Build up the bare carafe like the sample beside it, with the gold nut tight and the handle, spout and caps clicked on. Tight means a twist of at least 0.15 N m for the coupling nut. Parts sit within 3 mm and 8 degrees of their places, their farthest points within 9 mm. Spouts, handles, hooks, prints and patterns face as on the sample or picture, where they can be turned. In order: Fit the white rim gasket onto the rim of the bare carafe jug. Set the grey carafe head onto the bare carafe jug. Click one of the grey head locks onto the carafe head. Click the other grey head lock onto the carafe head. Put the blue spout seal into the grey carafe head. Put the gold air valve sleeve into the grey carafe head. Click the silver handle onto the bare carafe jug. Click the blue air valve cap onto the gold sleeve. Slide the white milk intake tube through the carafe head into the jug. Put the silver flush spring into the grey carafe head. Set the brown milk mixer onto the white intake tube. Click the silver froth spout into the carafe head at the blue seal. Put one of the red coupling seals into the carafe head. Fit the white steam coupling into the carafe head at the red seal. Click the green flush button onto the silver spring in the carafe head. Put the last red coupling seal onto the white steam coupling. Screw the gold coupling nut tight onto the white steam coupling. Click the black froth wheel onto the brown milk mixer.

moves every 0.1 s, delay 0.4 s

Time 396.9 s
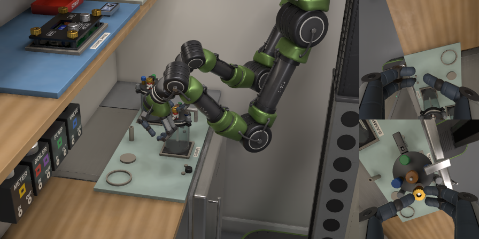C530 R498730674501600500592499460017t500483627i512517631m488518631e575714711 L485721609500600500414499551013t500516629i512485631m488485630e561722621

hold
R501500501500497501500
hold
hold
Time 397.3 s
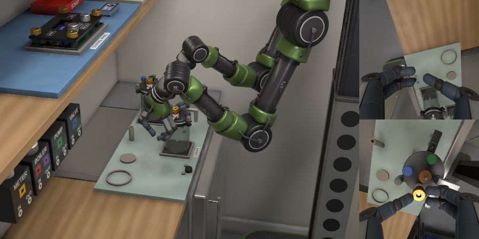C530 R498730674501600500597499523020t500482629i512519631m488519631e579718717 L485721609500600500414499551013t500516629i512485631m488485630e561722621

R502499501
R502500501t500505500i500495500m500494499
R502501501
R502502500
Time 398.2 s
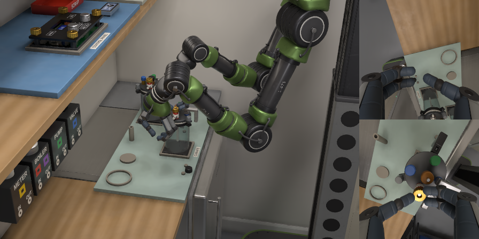C530 R498730674499600500595501532015t500484630i512515631m488515631e579718718 L485721609500600500414499551013t500516629i512485631m488485630e561722621

R502501501500554500500t500507497
R502501501500566500500m500492496
R502501500500571500500t500508497i500492496
R501501500501572500500
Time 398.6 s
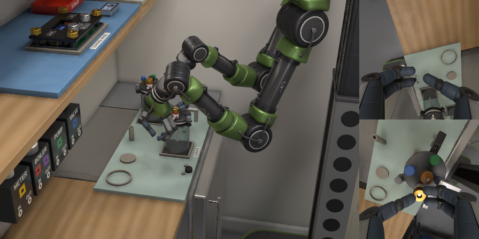C530 R498730674500600500596500530013t500486627i512515631m488515631e579718718 L485721609500600500414499551013t500516629i512485631m488485630e561722621

R501501500501561501500
R501501501501540501500
hold
Rt500509496m500490495
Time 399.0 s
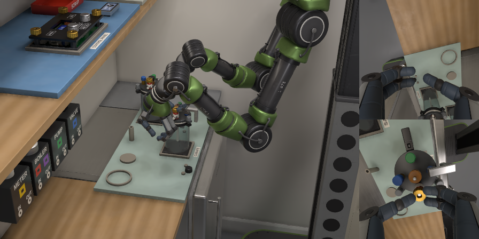C530 R498730674501600499591499458012t500486627i512515631m488515631e577716713 L485721609500600500414499551013t500516629i512485631m488485630e561722621

hold
hold
R501499500t500506497i500495497m500493496
R501497500500497500500t500502499i500498499m500497499
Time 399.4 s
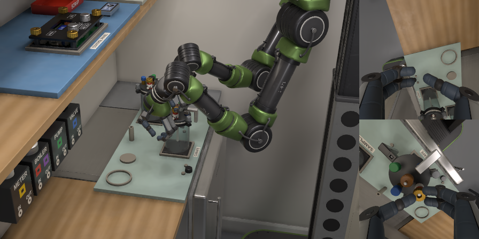C530 R498730674500600500565500424012t500486627i512514631m488516631e572712708 L485721609500600500414499551013t500516629i512485631m488485630e561722621

R501496500500478500500t500499500i500501500m500501500
R502496500500456500500t500498500i500502500m500502500
R502497501500439500500t500497500i500503500m500504500
R502498502500432500500m500503500
R501500502500429500500i500503500
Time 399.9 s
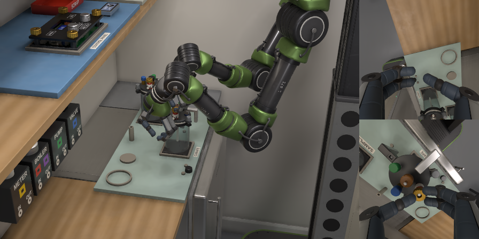C530 R498730674500600500565500424012t500486627i512514631m488516631e572711708 L485721609500600500414499551013t500516629i512485631m488485630e561722621

R500502502499432501500t500498501
R500502501499451501500
R500501501499473501500t500498502
hold
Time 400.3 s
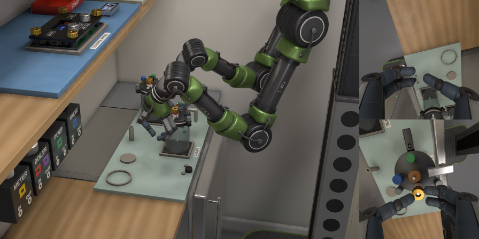C530 R499729674501600500598499478017t500483627i512517631m488519631e577715713 L485721609500600500414499551013t500516629i512485631m488485630e561722621

hold
hold
hold
R502501501t500505500i500495500m500494500
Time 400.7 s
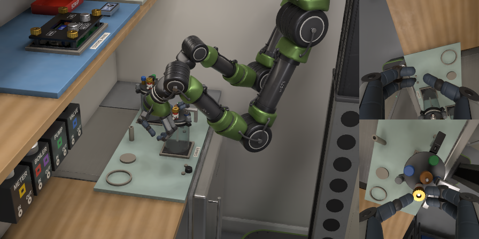C530 R498730674500600500596500529020t500482628i512518631m488519631e579718718 L485721609500600500414499551013t500516629i512485631m488485630e561722621

R502502501
Rt500501500i500495500
R502502501500501500500t500501500i500499500m500499500
R502502501500511500500t500510494i500493496m500492495
R501502501500522500500t500517489i500489493m500488493
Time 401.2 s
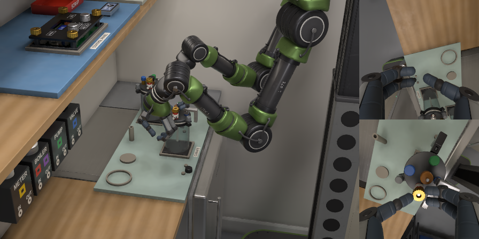C530 R498730674500600500595500531017t500483630i512517631m488517631e579718718 L485721609500600500414499551013t500516629i512485631m488485630e561722621

R501501500500531500500t500514491i500490494m500489493
R501501500500534500500t500511494
R502501500500536500500i500490494m500487493
R502501500500536500500t500511494
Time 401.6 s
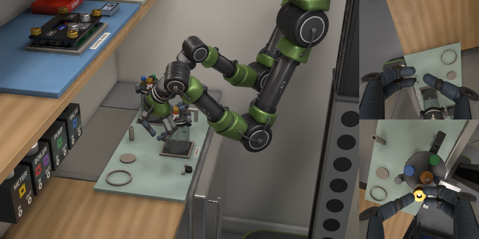C530 R498730674500600500597500526013t500485628i512515631m488515631e579718718 L485721609500600500414499551013t500516629i512485631m488485630e561722621

R501501500500537500500t500512494i500490495m500486492
R501502500501537500500
R501502500501537500500i500491495m500484491
R501502500501536500500
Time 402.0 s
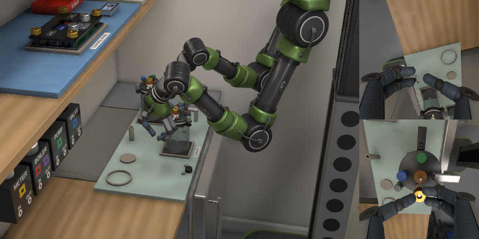C530 R498730674500600499599500490012t500486627i512513630m488516631e578717716 L485721609500600500414499551013t500516629i512485631m488485630e561722621

R501502500500530500500t500513494i500490494m500483490
R501502500500523500500
R501502500500517500500t500514493m500482489
R501502501500514500500
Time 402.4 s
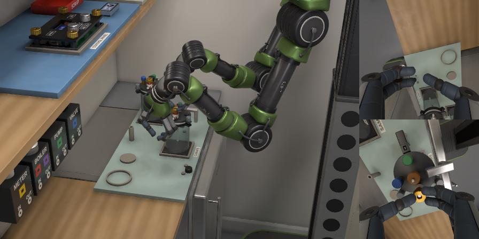C530 R498730674500600500588500452011t500486627i512512630m488517632e576715712 L485721609500600500414499551013t500516629i512485631m488485630e561722621

R501502501500513500500t500514492i500489493m500481488
R501502501500512500500
Rt500515492i500488492m500480487
R501502500500505499500
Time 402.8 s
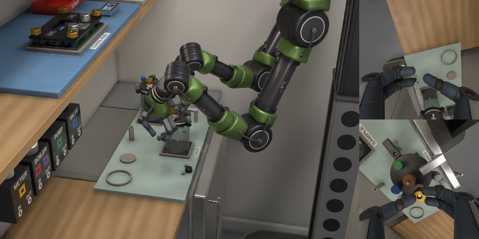C530 R498730674499600500573500431011t500486627i512512630m488517632e574713709 L485721609500600500414499551013t500516629i512485631m488485630e561722621

Rt500516491i500487492m500479486
hold
hold
R500500500t500513493i500489493m500483489
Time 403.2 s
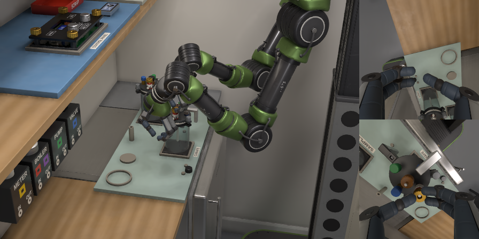C530 R498730674499600500564501424011t500486627i512512630m488517632e573712708 L485721609500600500414499551013t500516629i512485631m488485630e561722621

R500499500t500504498i500496498m500494497
R500497501t500499500i500501500m500501500
R501497501500496500500t500498500i500502500m500502500
R501496501499478500500t500496500i500504500m500504500
R501497501499456500500t500497500m500503500
R502498501500439500500i500504500
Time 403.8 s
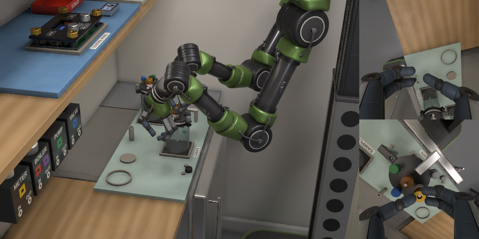C530 R498730674500600500563500423011t500486627i512512630m488517632e572711708 L485721609500600500414499551013t500516629i512485631m488485630e561722621

R502499501500432501500t500499501i500503500m500499499
R502501501500430501500t500498502
R500502501499433501500
R500502501499451501500
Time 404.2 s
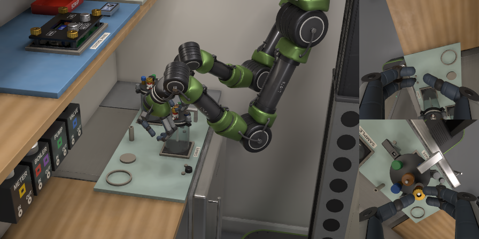C530 R498729674501600500577499436017t500483627i512515630m488520632e574713709 L485721609500600500414499551013t500516629i512485631m488485630e561722621

R500501501499472501500
R501500501
hold
hold
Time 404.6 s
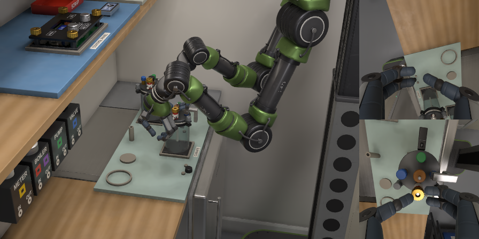C530 R499730674501600501600499507020t500481629i512518631m488519631e578717716 L485721609500600500414499551013t500516629i512485631m488485630e561722621

hold
R501501501t500504500i500495500m500494499
R501502501
R502502501t500500501i500495500
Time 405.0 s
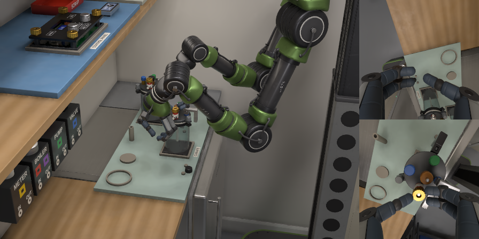C530 R498730674500600500595500532021t500481629i512518631m488519631e579718718 L485721609500600500414499551013t500516629i512485631m488485630e561722621

R502501501500502500500t500499500i500499500m500499500
R502501501500511500500t500509494i500493496m500493496
R501501501500522500500t500516490i500489494m500489494
R501501501500530500500t500514492i500491495m500490495
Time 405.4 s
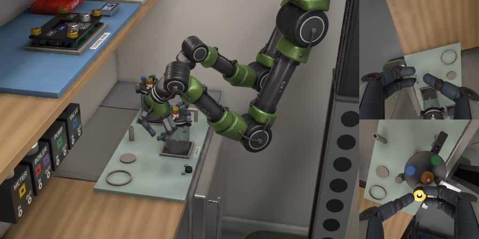C530 R498730674500600500595500531015t500483629i512515631m488516631e579718718 L485721609500600500414499551013t500516629i512485631m488485630e561722621

R501501500500535500500t500511495i500490495
R501501500500536500500t500511494i500490494m500489494
R502501500500536500500t500512494m500488494
R501501500500536500500i500489494
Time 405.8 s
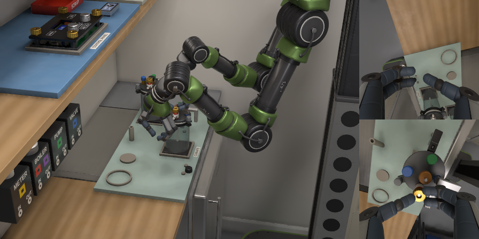C530 R498730674500600500598500518012t500485627i512514630m488515630e579718718 L485721609500600500414499551013t500516629i512485631m488485630e561722621

R501501500501537500500
R501501500501537500500t500513493m500487493
R501501500501537500500i500490494m500485492
R501502500500537500500
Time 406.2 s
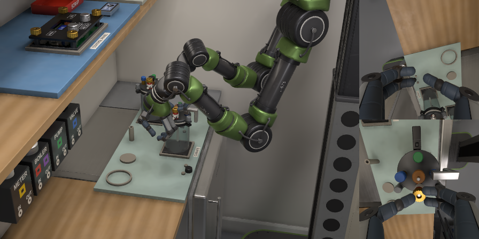C530 R498730674500600499598500480012t500485627i512514630m488515631e578717715 L485721609500600500414499551013t500516629i512485631m488485630e561722621

R501502500500535500500t500513492i500490493m500484490
R501502501500526500500
Rt500514492i500489493m500482489
R501499501500497500500
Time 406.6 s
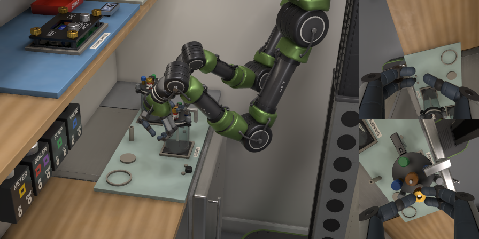C530 R498730674500600500585500447011t500486627i512512630m488516631e575714711 L485721609500600500414499551013t500516629i512485631m488485630e561722621

hold
Rt500515492i500488492m500480488
R501500500
Rt500516491m500480487
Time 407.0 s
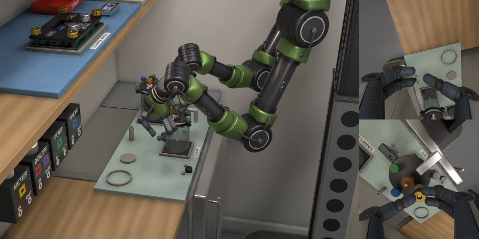C530 R499730674500600500565500424011t500486627i512512630m488517631e573712708 L485721609500600500414499551013t500516629i512485631m488485630e561722621

R501500500t500512493i500490493m500484490
R501499500t500504498i500497498m500494497
Rt500499500i500501500m500501500
Rt500498500i500502500m500502500
Rt500497500i500503500m500503500
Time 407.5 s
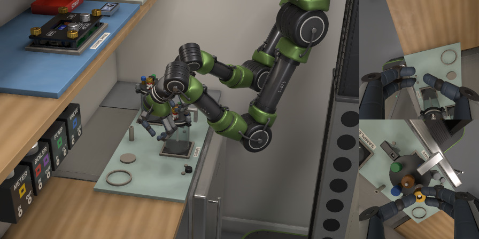C530 R498730674500600500570500428011t500486627i512512630m488517631e573712709 L485721609500600500414499551013t500516629i512485631m488485630e561722621

hold
Rt500498500
hold
Rt500499501i500504500m500499499
R501498501t500499502
R501497501500497500500t500498502
